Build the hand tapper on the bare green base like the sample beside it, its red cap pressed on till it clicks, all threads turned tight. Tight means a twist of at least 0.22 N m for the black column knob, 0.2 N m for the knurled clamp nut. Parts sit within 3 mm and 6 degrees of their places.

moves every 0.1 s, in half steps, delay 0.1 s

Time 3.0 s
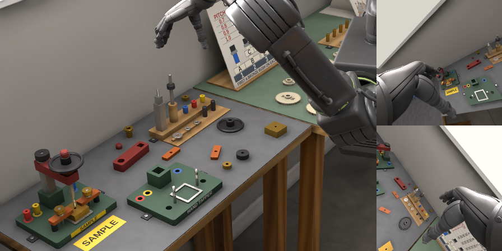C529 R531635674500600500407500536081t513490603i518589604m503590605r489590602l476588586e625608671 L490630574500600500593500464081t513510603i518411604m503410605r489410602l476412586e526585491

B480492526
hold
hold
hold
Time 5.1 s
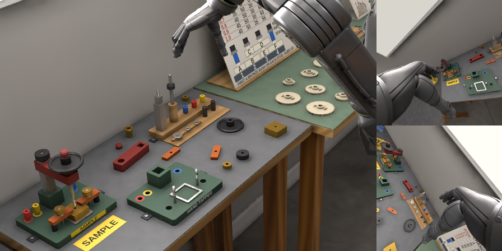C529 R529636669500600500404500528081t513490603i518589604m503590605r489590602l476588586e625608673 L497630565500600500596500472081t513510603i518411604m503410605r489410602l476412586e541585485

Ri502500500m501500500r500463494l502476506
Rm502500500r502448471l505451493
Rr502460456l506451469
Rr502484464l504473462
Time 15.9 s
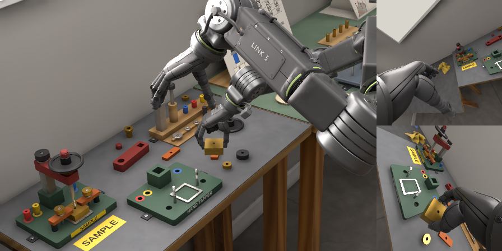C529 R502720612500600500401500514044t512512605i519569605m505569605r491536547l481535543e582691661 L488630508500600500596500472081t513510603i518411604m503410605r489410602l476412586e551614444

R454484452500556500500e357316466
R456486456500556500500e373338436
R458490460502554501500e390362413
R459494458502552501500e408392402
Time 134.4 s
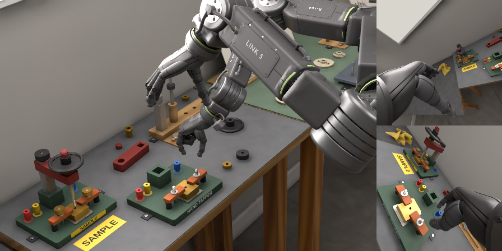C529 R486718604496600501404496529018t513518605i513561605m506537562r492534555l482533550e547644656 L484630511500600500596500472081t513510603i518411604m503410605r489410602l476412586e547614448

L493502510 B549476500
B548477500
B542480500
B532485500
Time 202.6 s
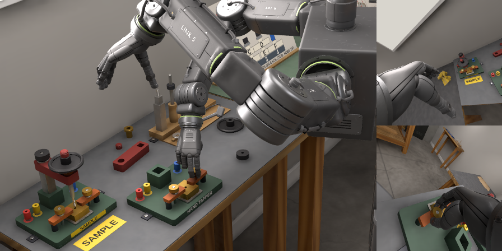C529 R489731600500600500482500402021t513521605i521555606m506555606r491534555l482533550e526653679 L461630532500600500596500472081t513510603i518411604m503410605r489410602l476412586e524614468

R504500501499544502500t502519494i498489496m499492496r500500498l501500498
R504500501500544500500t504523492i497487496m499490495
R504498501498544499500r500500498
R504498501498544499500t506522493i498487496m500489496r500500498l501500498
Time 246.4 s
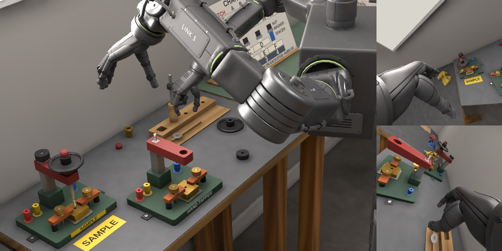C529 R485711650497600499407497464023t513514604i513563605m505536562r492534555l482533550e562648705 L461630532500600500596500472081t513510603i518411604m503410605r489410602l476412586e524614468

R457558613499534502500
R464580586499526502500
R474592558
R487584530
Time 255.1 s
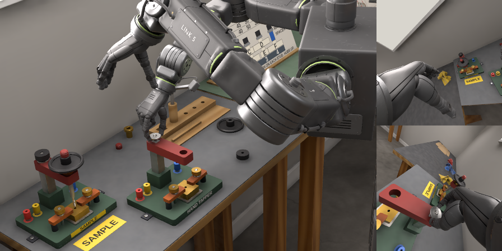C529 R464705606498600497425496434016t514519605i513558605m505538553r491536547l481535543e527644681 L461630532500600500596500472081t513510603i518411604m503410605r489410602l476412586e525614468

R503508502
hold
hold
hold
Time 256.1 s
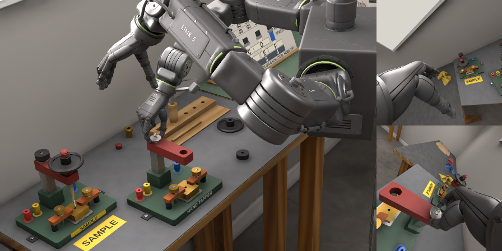C529 R464706606497600497425496434018t514518605i513560605m505538553r491536547l481535543e527645681 L461630532500600500596500472081t513510603i518411604m503410605r489410602l476412586e525614468

Rt500497500i500502500
Rt500495500i500505500m500499503r500500501l500499503
Rt499496500i500504500m500499506r500498505
Rt499498500m500499506r500499504l501498505
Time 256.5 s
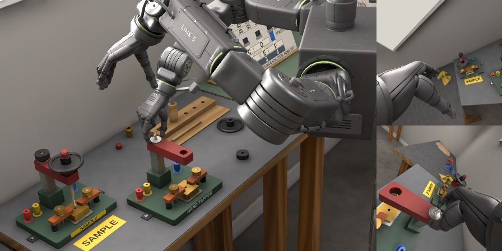C529 R464706606497600497425496434023t514515605i513563605m505537554r491536547l481535543e527645681 L461630532500600500596500472081t513510603i518411604m503410605r489410602l476412586e525614468

Rm500500505l500500503
R503490500m500500503r500500502l500500502
R503472500m500500502l500500501
R503458500r500500502l501500501
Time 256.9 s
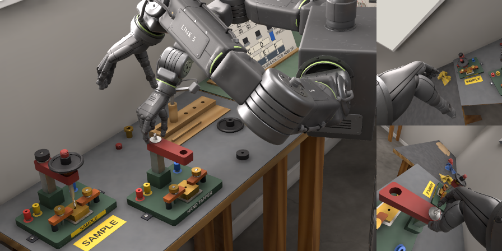C529 R464706606498600497425496434026t513513605i513565605m505536561r491535552l481534548e527645681 L461630532500600500596500472081t513510603i518411604m503410605r489410602l476412586e525614468

R503454502m500500501l501500501
R503462502r500500502
Rl500500501
hold
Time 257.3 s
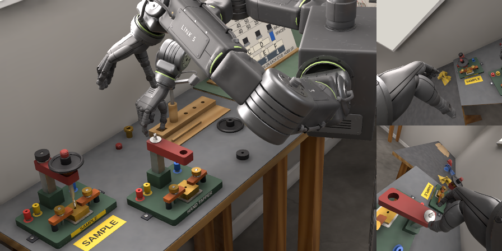C529 R464700606497600497425496434026t513513605i513565605m505536562r491534554l482534549e527642681 L461630532500600500596500472081t513510603i518411604m503410605r489410602l476412586e525614468

hold
Rl501499500
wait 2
Rt500498500i500504500m500500503
Rt500491501i502512501m499504519
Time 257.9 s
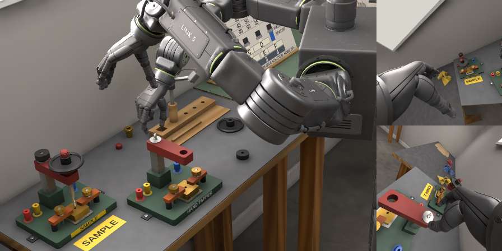C529 R464699606497600497425496434026t513513605i513565605m505536562r491534555l482533550e528641681 L461630532500600500596500472081t513510603i518411604m503410605r489410602l476412586e525614468

Rt500483500i504516501m499524537
Rt500480499i506518499m500544537
Rt500486498i505512498m501544522l500500501
Rm501531506
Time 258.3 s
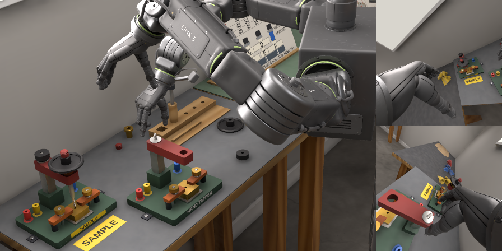C529 R464699606497600497425496434061t513497605i517583606m504558600r491534555l482533550e528641681 L461630532500600500596500472081t513510603i518411604m503410605r489410602l476412586e525614468

Rm501515500
hold
R506496502t500499500
R518482509
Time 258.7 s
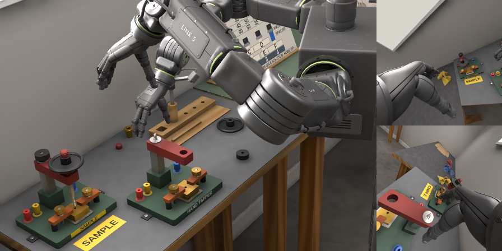C529 R464699606497600497425496434081t513490603i520589604m505589606r491534555l482533550e528641681 L461630532500600500596500472081t513510603i518411604m503410605r489410602l476412586e525614468

R534472518500498500500t500502501i500494501m500497500
R552478527501486498500t500508501i500489501m500492500
R567498534501470498500t500513501i500486501m500488500e543496543
R581524542501458498500t500512500i500488500m500488500
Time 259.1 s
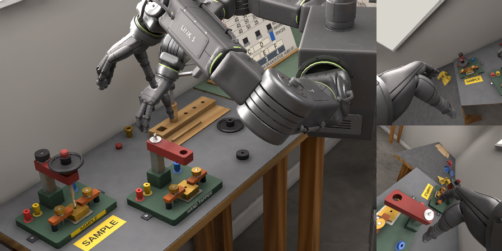C529 R468696608498600497426496433079t513493604i520583605m506586605r491534555l482533550e530640685 L461630532500600500596500472081t513510603i518411604m503410605r489410602l476412586e525614468

R594544549501450498500t500511500i500496500m500489500
R604558555503448500500t500505500i500497500m500495500
R612566558503448500500t500504500i500499500m500499500
R616570559501448498500t500507500i500496500m500499500l500500499
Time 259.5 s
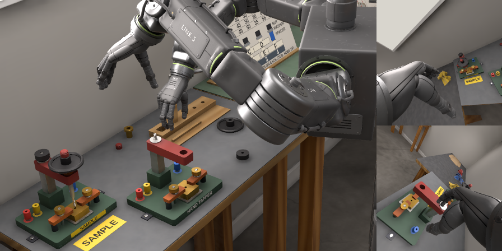C529 R481701615499600498445497417053t513507605i520573605m505572605r491534555l482533550e540643693 L461630532500600500596500472081t513510603i518411604m503410605r489410602l476412586e525614468

R618572560501448498500t500501500i500499500m500498500
R619572558501448498500t500503500i500498500m500497500
R619574558501448498500t500497500i500501500m500499500e579528535
R616574559501448498500t500498500l501500500e575528527
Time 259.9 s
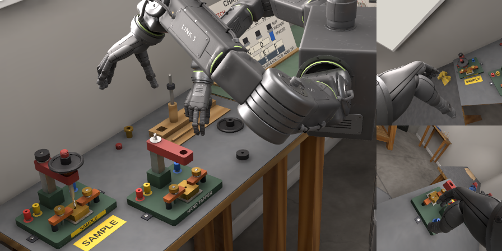C529 R499712625499600499470498405048t513510605i520570606m505571605r491534555l482533550e553650701 L461630532500600500596500472081t513510603i518411604m503410605r489410602l476412586e525614468

R609572555501450498500e565526520
R596566548501456498500e556522515
R581562539501464498500
R557554528501476498500
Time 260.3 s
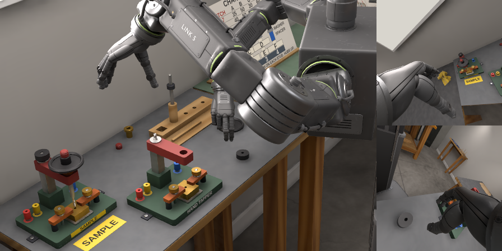C529 R516723634499600499496499400050t513508605i520571606m505571605r491534555l482533550e564654705 L461630532500600500596500472081t513510603i518411604m503410605r489410602l476412586e524614468

R537548518
R520536510503494500500
R510526503
R504516501
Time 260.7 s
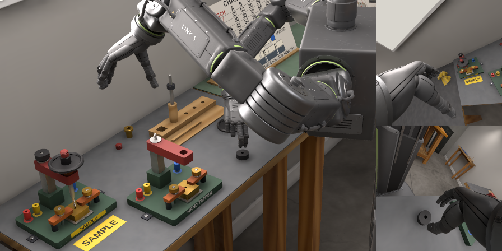C529 R523732637500600499507499400050t513508605i520571606m505571605r491534555l482533550e568656706 L461630532500600500596500472081t513510603i518411604m503410605r489410602l476412586e524614468

hold
hold
R503502500
hold
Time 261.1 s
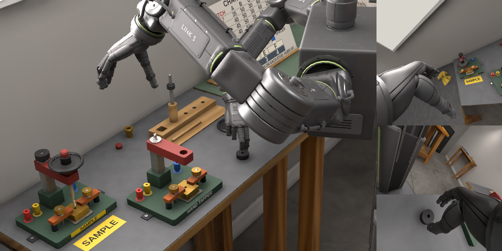C529 R524734637500600500507500400050t513508605i520571606m505571605r491534555l482533550e568657705 L461630532500600500596500472081t513510603i518411604m503410605r489410602l476412586e524614468

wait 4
R501498498
hold
hold
hold
R501524498t500503500i500498500m500497500
R501548498i500499500m500498500
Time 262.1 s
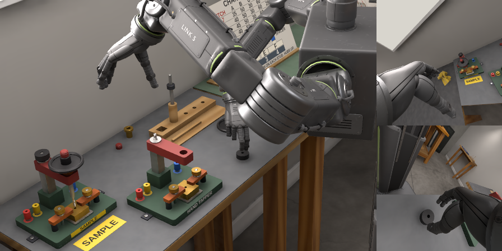C529 R523734637500600500507500400050t513508605i520571606m505571605r491534555l482533550e567657705 L461630532500600500596500472081t513510603i518411604m503410605r489410602l476412586e524614468

R501560498t500508499i500496499m500496499r500500499l500500499
R501554498t500501500i501500500m500499500r500499500l500500501
R503534500i500499500l500500501
Rr500500501
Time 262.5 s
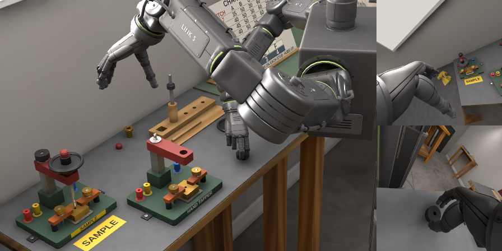C529 R523742637500600500507500400042t513513604i520569605m505567605r491534555l482533550e565661704 L461630532500600500596500472081t513510603i518411604m503410605r489410602l476412586e524614468

Ri500499500
Rt500503500i500497500m500497500
Rt500505500i500495500m500495500
Ri500495500m500495500
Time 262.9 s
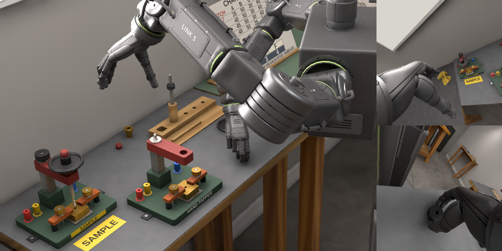C529 R524744637500600500507500400041t513513605i520567605m505566605r491534556l482533550e565662704 L461630532500600500596500472081t513510603i518411604m503410605r489410602l476412586e524614468

Rt500504500i500495500m500495500
Rt500504500i500495500m500495500
Rt500499500i500500499m500494500
Rt500505499i500498499m500498499l500500499
Rt501512497i499496499m500497498r500500498l500500498
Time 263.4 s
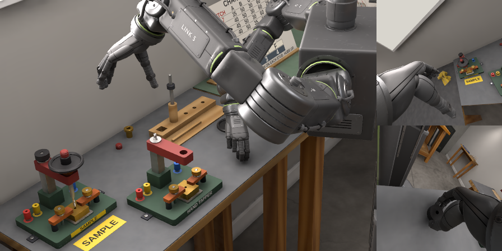C529 R523744637500600500507500400034t513515605i520562605m505561606r491534556l482533550e565662704 L461630532500600500596500472081t513510603i518411604m503410605r489410602l476412586e524614468

R498496499t501518496i499493499m500495497l501500498
R489478494t501515497r500500497l501500498
R475454486i499491499m500492498l501500498
R451434472r500500498l501500498e460474492
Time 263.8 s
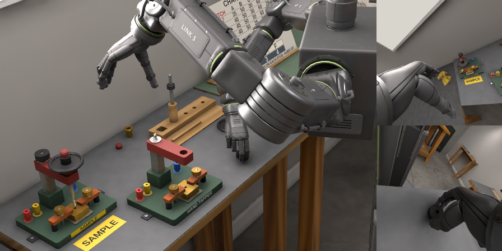C529 R523743637500600500507500400032t513517604i520562605m506561605r491534553l482533548e565662704 L461630532500600500596500472081t513510603i518411604m503410605r489410602l476412586e524614468

R428420460500502500500r500500498l500500498
R411418452
R403416449t501515497m499494498r500500498l500500498
R402418448500502500500
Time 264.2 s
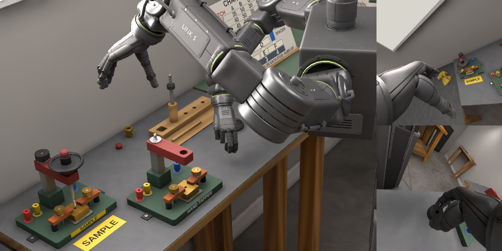C529 R513732632500600500507500400032t513517604i520561605m506561605r492534551l482533546e557658702 L461630532500600500596500472081t513510603i518411604m503410605r489410602l476412586e524614468

R402418448i500493498r500501498l500501498
R402418448499504502500e418468452
R400416446
R401418445r500501498l500501499
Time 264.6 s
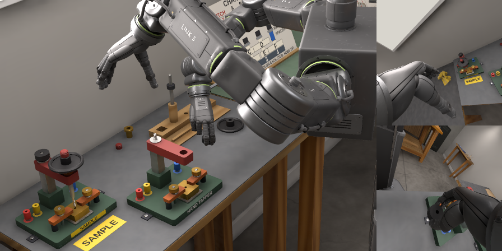C529 R497719624500600501506501400032t513517604i520562605m505561605r492534549l482534544e544654696 L461630532500600500596500472081t513510603i518411604m503410605r489410602l476412586e524614468

R401418445500502500500
R401418445
R402420448500504500500
R406428451
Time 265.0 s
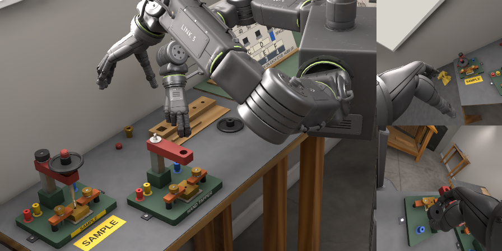C529 R481706615501600500504500400032t513517604i520562605m505561605r492535547l482535543e532649686 L461630532500600500596500472081t513510603i518411604m503410605r489410602l476412586e525614468

R416440456e443480429
R437464464e458486440
R457490477e470494457
R478506489
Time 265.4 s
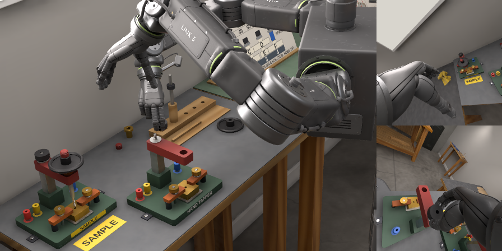C529 R467696607501600500503500400032t513517604i520562605m505561605r492535547l482535543e522646674 L461630532500600500596500472081t513510603i518411604m503410605r489410602l476412586e525614468

R492514497
R499512502
hold
R502504501
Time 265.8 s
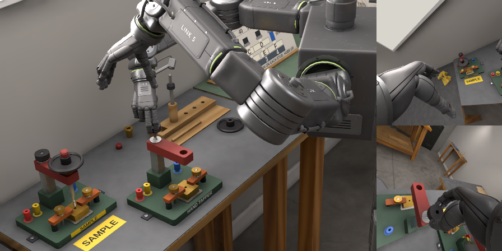C529 R463698606501600500503500400032t513517604i520562605m505561605r492535547l482535543e520646671 L461630532500600500596500472081t513510603i518411604m503410605r489410602l476412586e525614468

hold
R504500501499500502500
hold
hold
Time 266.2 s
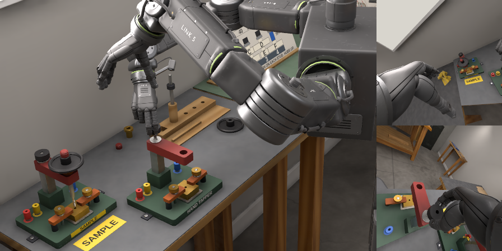C529 R463699606500600500503500400032t513517604i520562605m505561605r492535547l482535543e520647671 L461630532500600500596500472081t513510603i518411604m503410605r489410602l476412586e525614468

hold
hold
R502500501
hold
hold
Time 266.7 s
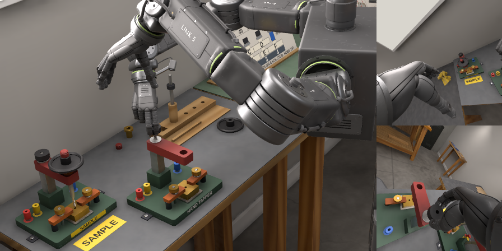C529 R463699606500600500503500400032t513517604i520562605m505561605r492535547l482535543e520647672 L461630532500600500596500472081t513510603i518411604m503410605r489410602l476412586e525614468

hold
Ri499492499r500501500
hold
hold
R505498504
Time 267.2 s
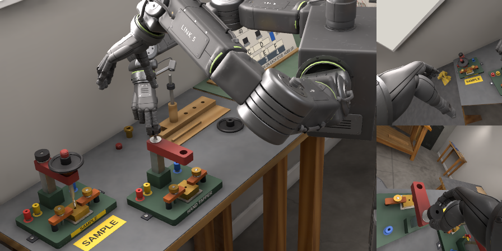C529 R463699606500600500503500400032t513517604i520562605m505561605r492536547l482535543e520647671 L461630532500600500596500472081t513510603i518411604m503410605r489410602l476412586e525614468

hold
hold
hold
hold
R503500500500500497500
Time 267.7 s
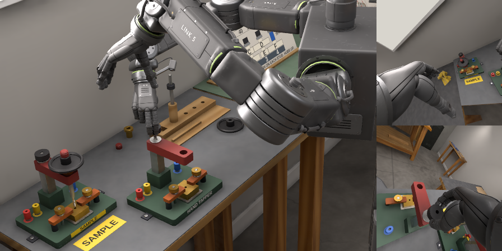C529 R464699606500600500503500400032t513517604i520562605m505561605r492536547l482535543e520647672 L461630532500600500596500472081t513510603i518411604m503410605r489410602l476412586e525614468

R503500500502500491500
R503502500500500490500
R502502501
R504504501
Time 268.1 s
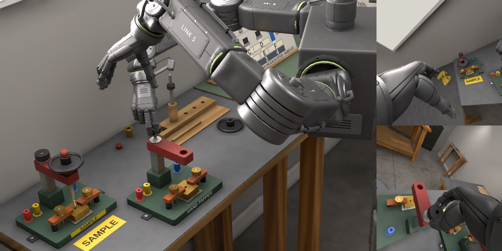C529 R464699606504600500503500400032t513517604i520562605m505561605r492536547l482535543e520647671 L461630532500600500596500472081t513510603i518411604m503410605r489410602l476412586e525614468

R503506502
R503508502
R503510502
R504510501
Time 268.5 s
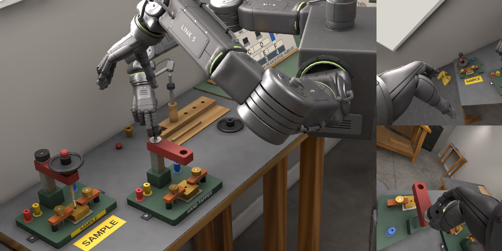C529 R464700606505600500503500400032t513517604i520562605m505561605r492536547l482535543e519648670 L461630532500600500596500472081t513510603i518411604m503410605r489410602l476412586e525614468

R504512501
R504512501
R503514502
R502512501
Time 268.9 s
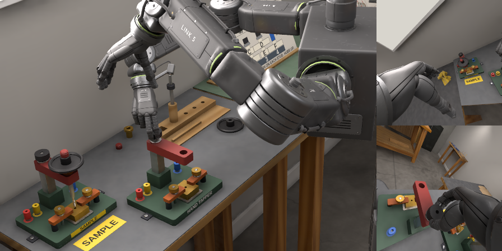C529 R464702606505600500503500400032t513517604i520562605m505561605r492536547l482535543e519649670 L461630532500600500596500472081t513510603i518411604m503410605r489410602l476412586e525614468

R502512501
R503512502
R503498502t500514497i498491498m501495499
hold
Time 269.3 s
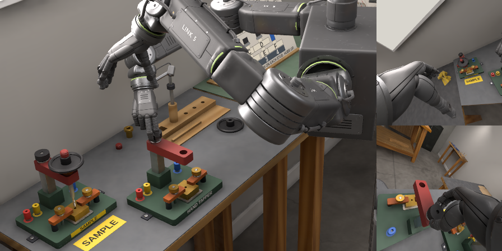C529 R464703606504600500503500400031t513517604i520561605m505561605r492536547l482535543e519650670 L461630532500600500596500472081t513510603i518411604m503410605r489410602l476412586e525614468

hold
hold
hold
hold
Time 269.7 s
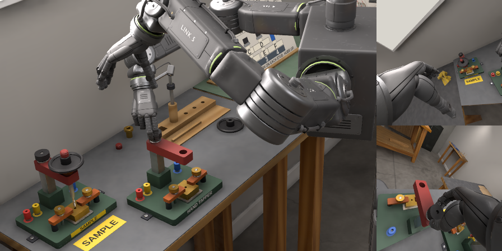C529 R464703606505600500503500400032t512517604i519562605m506561605r492536547l482535543e519650670 L460630532500600500596500472081t513510603i518411604m503410605r489410602l476412586e525614468

Rt500508499i500495499m500497499
Rt500501500i500499500m500499500
Rt500499500i500501500m500501500
Rt500499500i500502500m500502500
Rt500498500i500502500m500502500
Rt500498500i500503500m500503500
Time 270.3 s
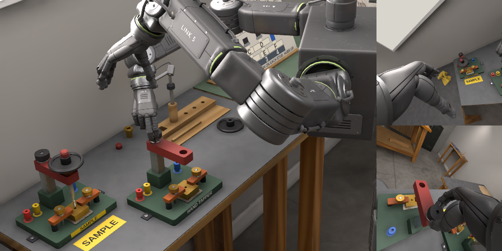C529 R464703606505600500503500400036t512515604i519564605m506563605r492536547l482535543e519650670 L461630532500600500596500472081t513510603i518411604m503410605r489410602l476412586e525614468

Rt500495500i500505500m500505500r500499502l500499502
Ri500504500m500505500r500499503l500499505
Rr500497504l500500503
Rr500499505l500500502
R504500495l500500501
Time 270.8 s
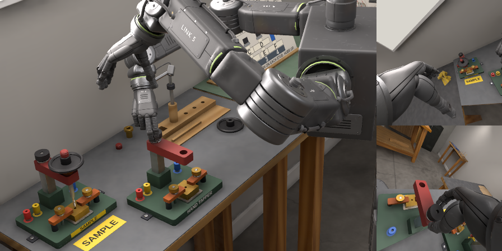C529 R464703606505600500503500400045t512510604i520568605m506568605r492534550l481534546e519650670 L461630532500600500596500472081t513510603i518411604m503410605r489410602l476412586e525614468

R505500486500500507500r500500503l501499503
R515500477500500510500r500500502l501499503
R529500472
R537498465
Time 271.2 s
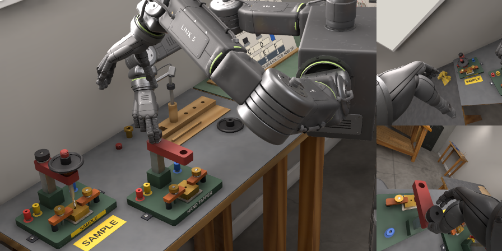C529 R464703604502600500503500400047t512510604i520569605m506569605r492534555l482533549e519650670 L461630532500600500596500472081t513510603i518411604m503410605r489410602l476412586e525614468

R532498454t502504500
R513498447t503508500
R489498449t502511500e476498456
R462498461t498513500
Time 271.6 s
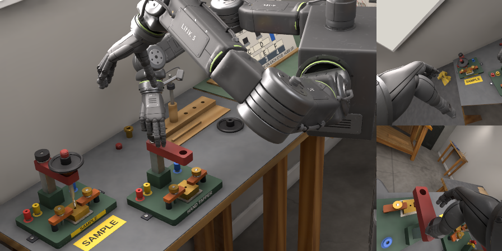C529 R468703599500600500503500400055t515502604i520569605m506569605r492534555l482533550e520649670 L461630533500600500596500472081t513510603i518411604m503410605r489410602l476412586e525614468

R438498485t494513500
R439500514t492508500
R466502542t490501500
R500502556t493496500
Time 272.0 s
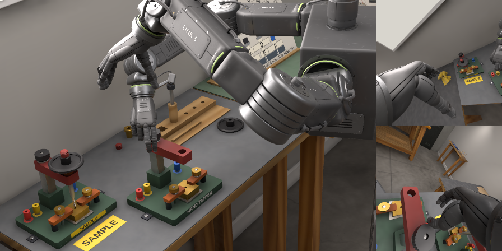C529 R461703594501600500503500400038t517518604i520569605m506569605r492534555l482533550e516650662 L461630531500600501596500472081t513510603i518411604m503410605r489410602l476412586e525613468

R531500551t497494500
R549498535t500493501
R556498510t505492501e519492537
R552498484t510495501e511488521
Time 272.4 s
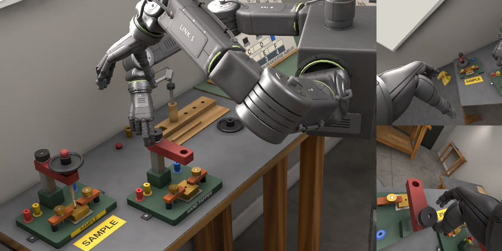C529 R462703602500600500503500400043t503513603i520569605m506569605r492534555l482533550e518650668 L460630532500600500596500472081t513510603i518411604m503410605r489410602l476412586e525613468

R540498460t513501501
R517498448t513508501
R488498446t508510501
R462498461t503512500
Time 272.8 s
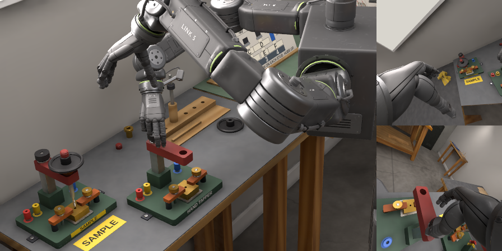C529 R468703599500600500503500400055t515501604i520569605m506569605r492534555l482533550e520649670 L461630533500600500596500472081t513510603i518411604m503410605r489410602l476412586e525614468

R440500487t498511500
R441500515t493509500
R466502542t490502500
R498502556t489495501e512498527
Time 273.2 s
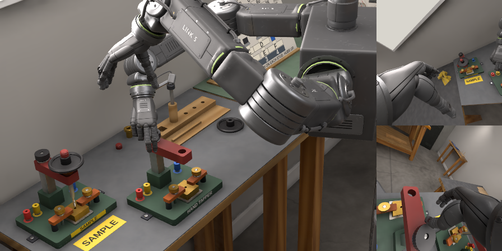C529 R462703594501600500503500400037t523519604i520569605m506569605r492534555l482533550e516650663 L461630531500600500596500472081t513510603i518411604m503410605r489410602l476412586e525614468

R529500555t493492501
R548500539t497487501
R559500515t503486501
R555500487t508489501
